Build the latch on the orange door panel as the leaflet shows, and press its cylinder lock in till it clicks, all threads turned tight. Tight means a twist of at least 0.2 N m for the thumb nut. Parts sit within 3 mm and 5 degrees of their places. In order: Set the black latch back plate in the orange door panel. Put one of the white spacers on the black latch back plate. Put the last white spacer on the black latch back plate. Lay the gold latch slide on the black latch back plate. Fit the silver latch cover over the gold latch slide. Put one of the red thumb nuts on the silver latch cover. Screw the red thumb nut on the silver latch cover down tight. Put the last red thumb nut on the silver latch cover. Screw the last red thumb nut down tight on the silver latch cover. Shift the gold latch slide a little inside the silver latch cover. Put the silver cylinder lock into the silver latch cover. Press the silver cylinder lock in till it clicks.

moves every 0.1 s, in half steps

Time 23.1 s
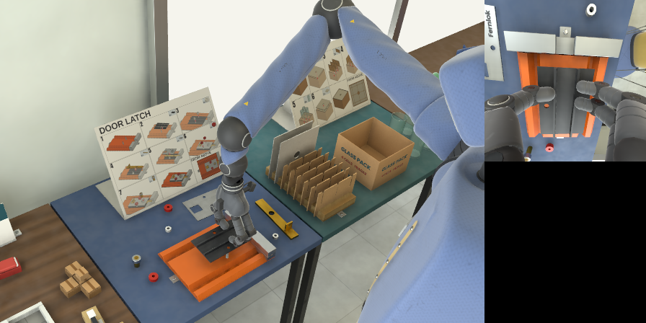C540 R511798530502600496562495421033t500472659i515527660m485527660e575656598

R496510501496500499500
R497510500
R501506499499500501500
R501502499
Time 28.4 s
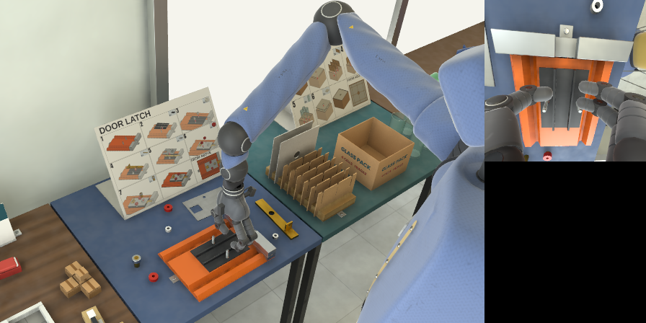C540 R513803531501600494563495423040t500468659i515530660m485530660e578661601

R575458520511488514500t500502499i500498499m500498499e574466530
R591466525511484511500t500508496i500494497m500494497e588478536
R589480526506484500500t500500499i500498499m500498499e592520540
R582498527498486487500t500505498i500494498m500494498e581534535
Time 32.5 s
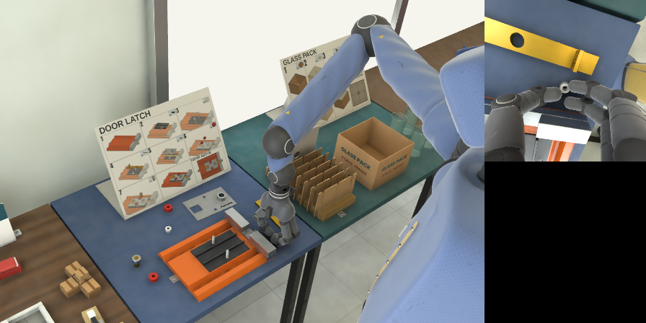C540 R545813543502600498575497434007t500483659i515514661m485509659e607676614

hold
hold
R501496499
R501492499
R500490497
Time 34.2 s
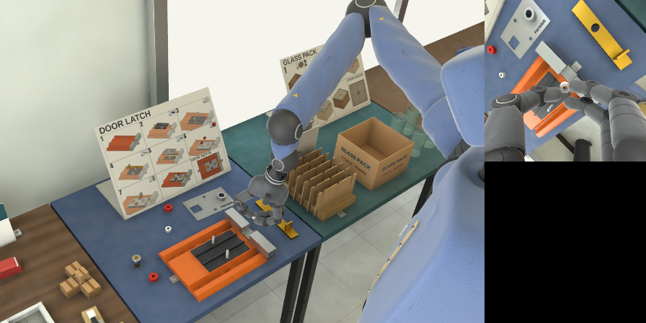C540 R526788538478597511596524487006t500483659i515515661m485509659e598659609

R425490480498454479500e440486475
R428498479493460473500e432492470
R436508482493466473500e430500468
R446512484493472479500e437506470
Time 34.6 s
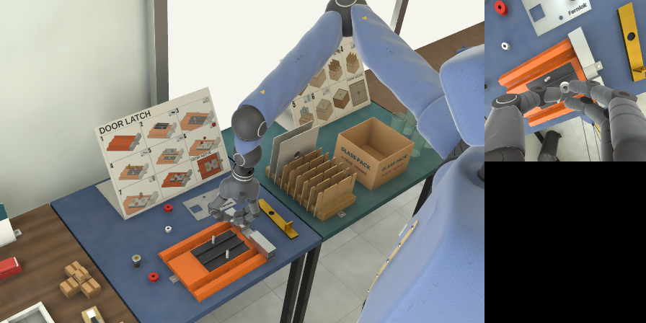C540 R510788534493600504598506517006t500483659i515515661m485509659e582656602

R452518484494476483500
R457524486497482489500
R465532488499488496500
R480536492499494499500
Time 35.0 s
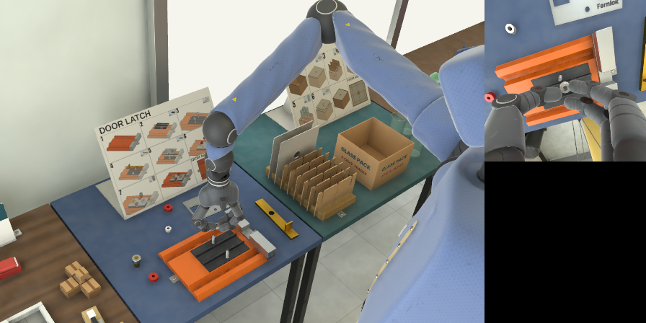C540 R501794531503600500595497531006t500483659i515515661m485509659e569660596

R493534496
R499522496
R500506497
hold
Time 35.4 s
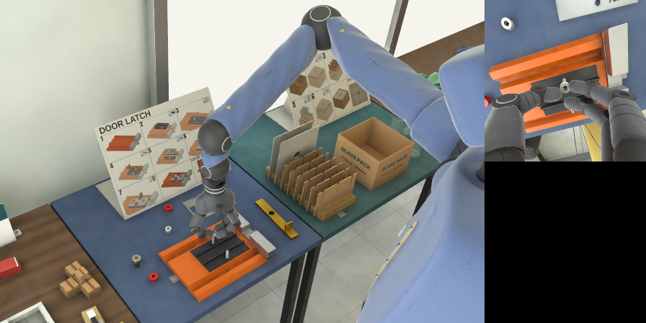C540 R499799531503600500595497532006t500483659i515515661m485509659e567663595

hold
hold
R500502497
R499506496
R499506496
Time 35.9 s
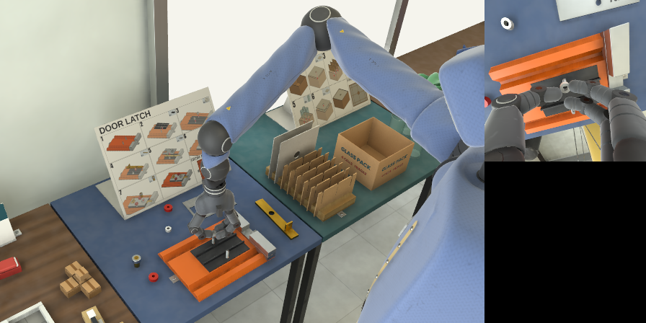C540 R499800530503600500595498532006t500483659i515515661m485509659e567664595

Rt500503499i500494497
R503500497
R503500497
hold
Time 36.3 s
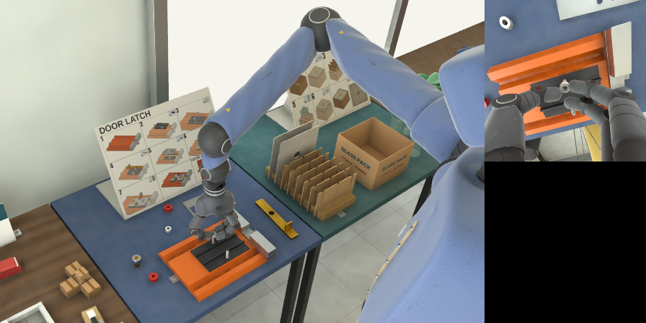C540 R499801530503600500595498532006t500483660i515514661m485509659e567665595

R500498497
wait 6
R503498497
R503500497
hold
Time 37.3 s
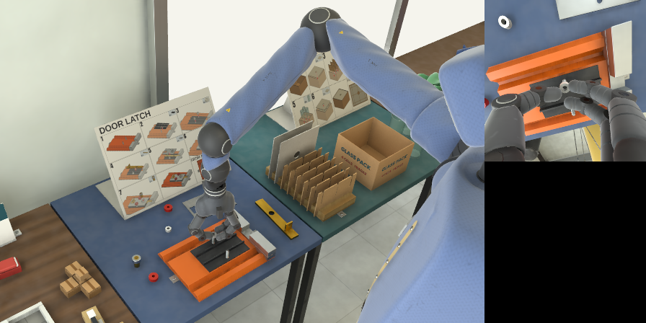C540 R499801530503600500595498532006t500483660i515514661m485509659e567665595

R500504497
R500506497
hold
hold
hold
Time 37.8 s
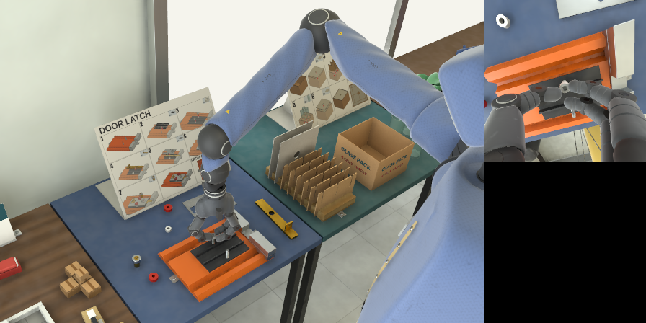C540 R499802530503600500595498532006t500483660i515514661m485509659e567666595

R500504497
R500510497
R500512497
R500512497
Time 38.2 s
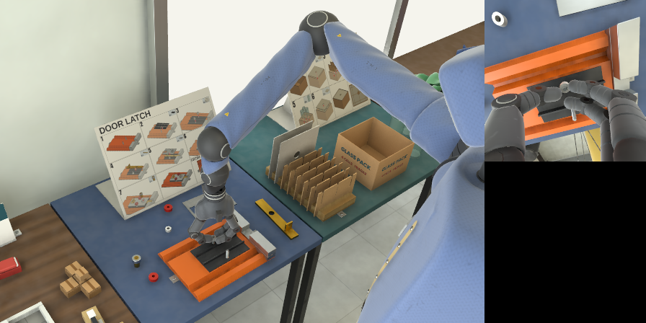C540 R499805530503600500595497532006t500483660i515514661m485509659e566667595

R501514496e496508499
R500512497
R500508497
R503506497
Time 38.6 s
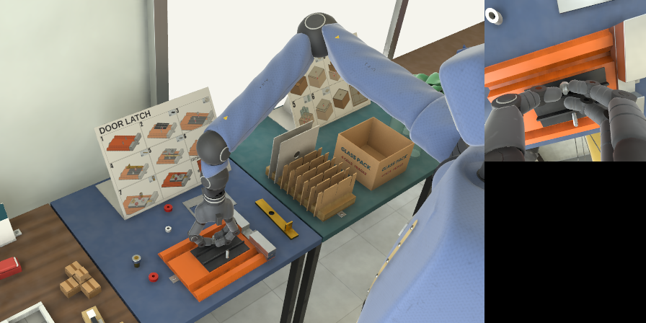C540 R499808530503600500595498532006t500483660i515514661m485509659e565669595

hold
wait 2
Rt500502499i500497498
Rt500499500i500499500
Rt500498500i500502500m500502500
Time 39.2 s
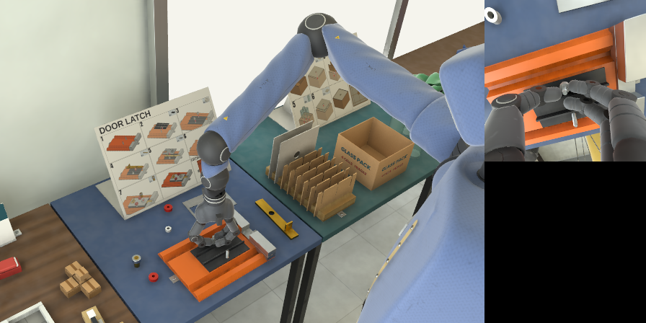C540 R499808530503600500595498532006t500482660i515514661m485508658e565669595

Rt500497500i500503500m500503500
Rt500496500i500505500m500505500
R500498497t500496500i500505500m500510501
Rt500499499m500511502
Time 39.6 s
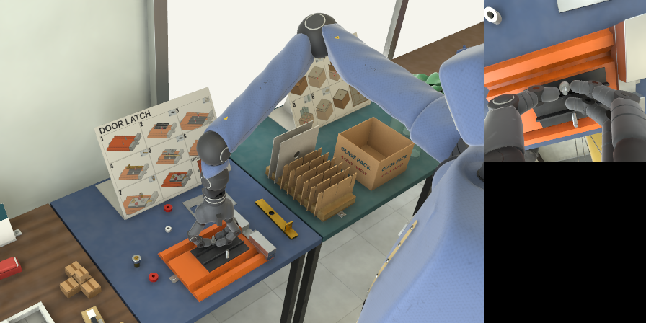C540 R499808530503600500595498532015t500478660i515518661m485513658e565669595

Ri500502499m500510502
Ri500500499m500503501
hold
hold
Rm500499500
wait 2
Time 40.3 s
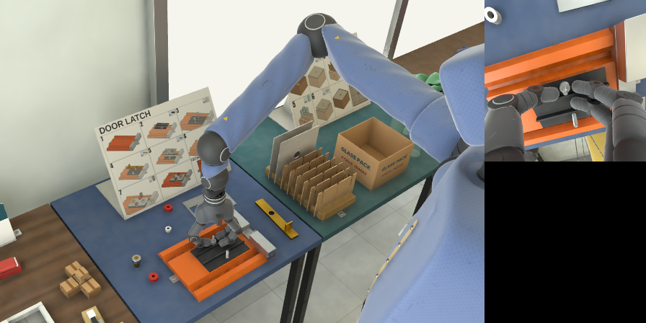C540 R499808530503600500595498532019t500479659i515520660m485520660e565669595

R500480497t500494500i500506500m500506500
R497460500501500501500
R486448506503500506500
R472444512504500510500
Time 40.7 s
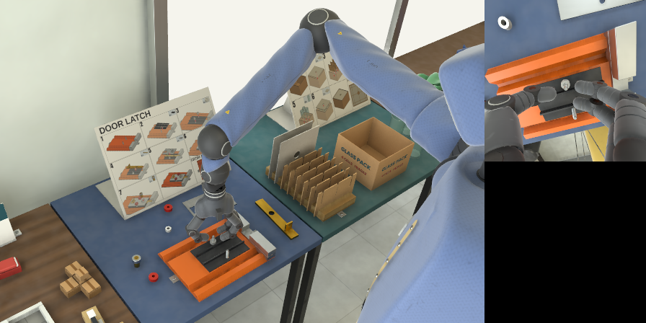C540 R498801531501600501595499532030t500473659i515525660m485525660e567665595

R454450519507500518500
R437462525509500523500e513478504
R418478532504500513500e484492487
R408494533500500494500e457502472
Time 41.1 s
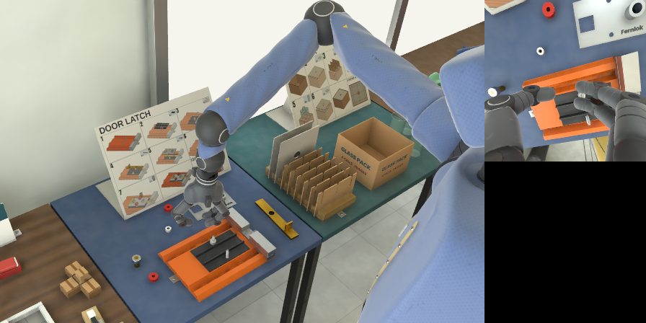C540 R484793537489599505594509532031t500472659i515526660m485526660e567660594

R415506529496500484500e439512460
R432518520496502482500
R446524517497502486500
R458530515500500492500
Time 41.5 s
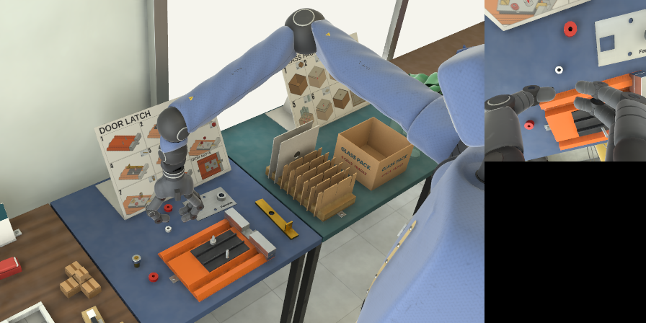C540 R468797543502600501595498531031t500472659i515526660m485526660e554663585

R473532510500500497500
R489530503500500500500
R497518497
R501506496
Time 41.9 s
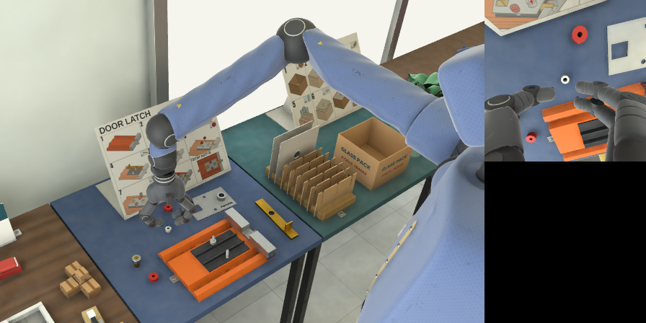C540 R464804545504600501595496532031t500472659i515526660m485526660e550668583

R500500497
R500498497
hold
hold
hold
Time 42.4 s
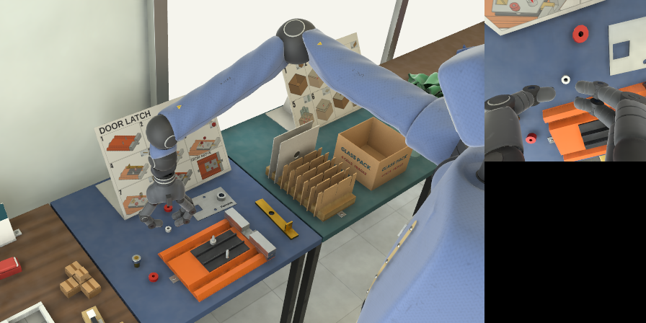C540 R464804544503600501595497532031t500472659i515526660m485526660e550668583

R501508499
R501520501
R501526501
R500524500
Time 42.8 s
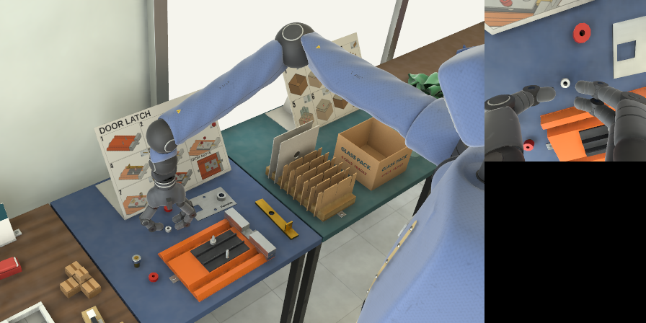C540 R464809545503600501595497532031t500472659i515526660m485526660e549671582

R501522499
R501518499
R501512499
R503506497
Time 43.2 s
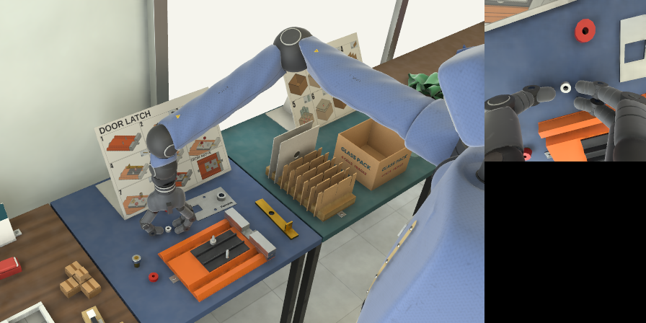C540 R464813545503600501595497532031t500472659i515526660m485526660e549674582

R501502496
hold
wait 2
Rt500506500i500495500m500495500
hold
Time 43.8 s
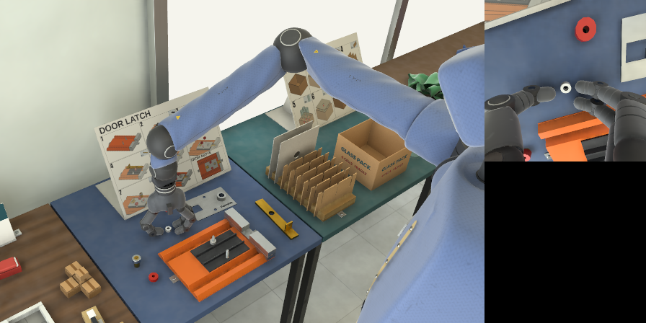C540 R464813545503600501595497532029t500474659i515525660m485525660e549674582

Rt500505500i500495500
Rt500503500i500495500m500495500
Rt500502500i500495500m500495500
Rt500503500i500495500
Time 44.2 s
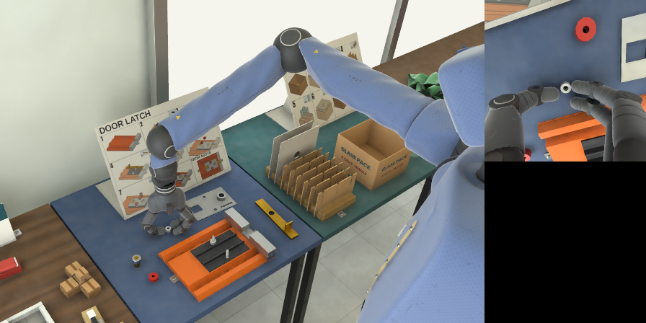C540 R464813545503600501595497532017t500479659i515518660m485519660e549674582

Rt500503500i500495500m500495500
Rt500504500i500495500m500495501
Rt500504500i500495500
Rt500499500i500500499m500495500
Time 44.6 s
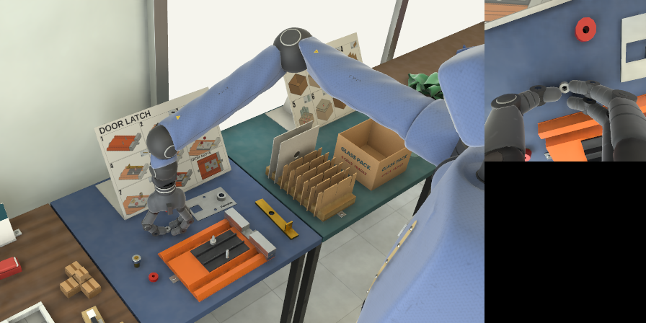C540 R464813545503600501595497532009t500482659i515514661m485513661e549674582

R501498499m500494499
Rm500494499
Rt500503499i500498500m500500499
Rt500504498i500497499m500501499
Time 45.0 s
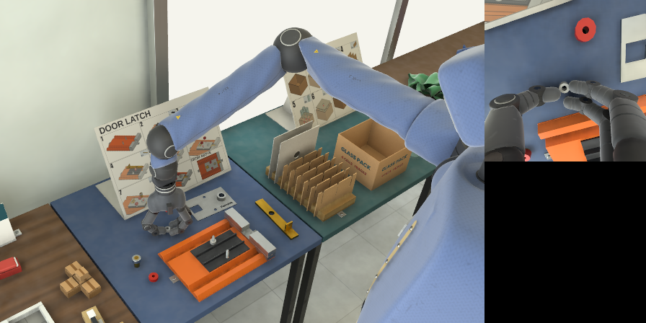C540 R464813545503600501595497532007t500481659i515514660m485508660e549674582

Rt500503499m500502500
Ri500497499
hold
hold
R500494497
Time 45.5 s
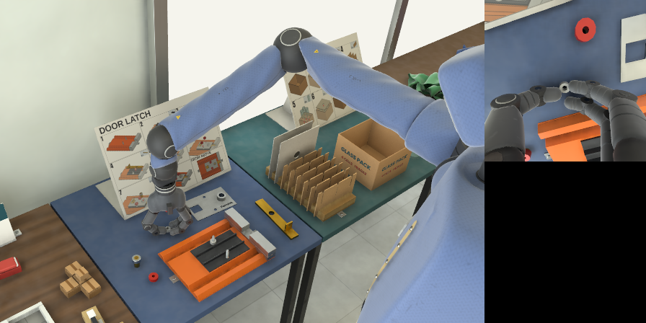C540 R464813545503600501595497532007t500482659i515514660m485510659e549674582

R500492497
R500490497
R503486497
R504476496
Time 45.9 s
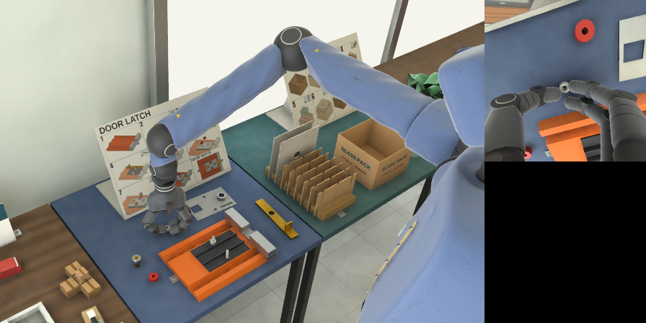C540 R464812545503600501595497532007t500482659i515514660m485510659e549673582

R510466493501500501500e506476503
R525458483501500507500
R541454473504500516500t500503499
R555454467507500524500i500496499m500499500
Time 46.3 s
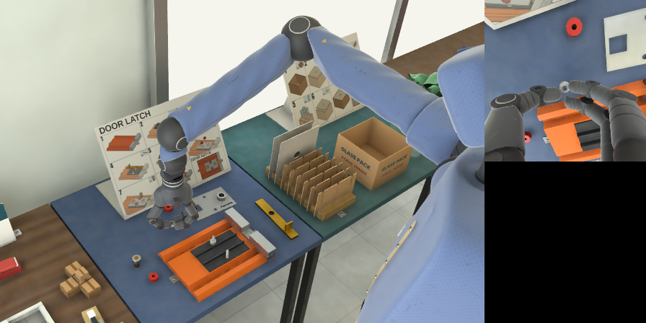C540 R470804542497600503595502531007t500482659i515514660m485510659e556667587

R562456460509498531500
R577456450509498531500i500495498
R589458441504500524500t500503498e557482533
R586468441497500497500e523478511
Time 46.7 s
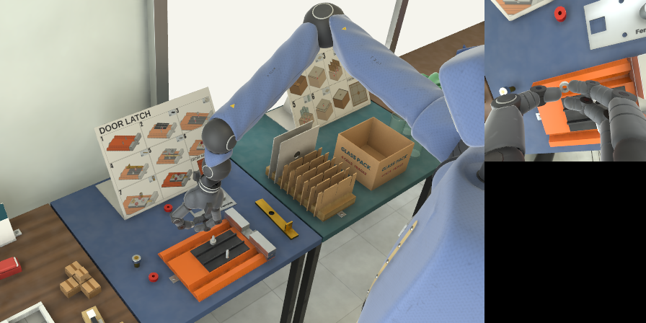C540 R486794532475596509592521533006t500482659i515514661m485509659e570661596

R577480447491500472500e491480492
R563490456490500465500
R556498460491500466500
R556508463494500475500
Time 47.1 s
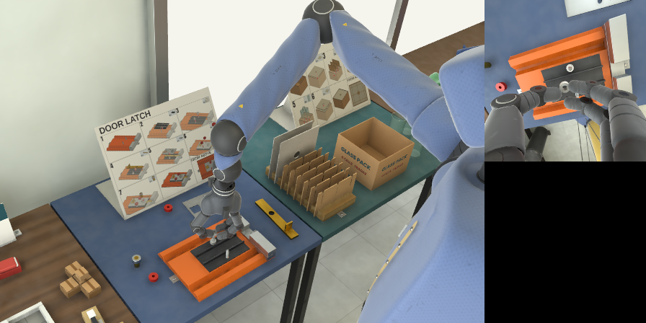C540 R501792522495600503595504532006t500483659i515514661m485509659e567658594

R555518464494500483500
R537528474
R517530486e490522496
R504522493
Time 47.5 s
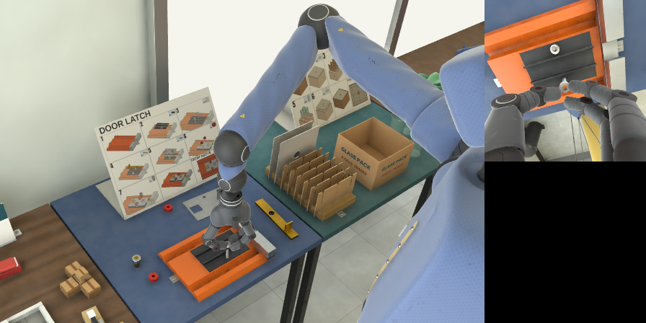C540 R510798517502600500595498532006t500483659i515514661m485509659e564662593

R500508497
hold
hold
hold
